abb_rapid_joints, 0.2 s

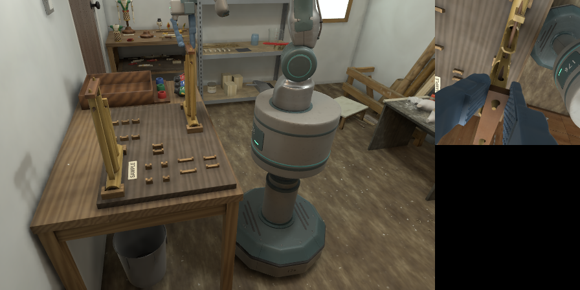R joints 19 3 111 15 73 -118, 422 -71 1076, -2 26 -97, -100 -6 0, 21. Torso joints 101. Base. Camera 515 975 1356, -15 -81 -56, -98 18 2
MoveAbsJ [18.9,2.5,111.1,14.6,72.8,-117.8], vmax, fine, tool0;
g_MoveTo 21.2;
Set_torso [101.1];
Set_base [0.0,0.0,0.0];

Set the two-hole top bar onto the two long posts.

g_MoveTo 34.3;
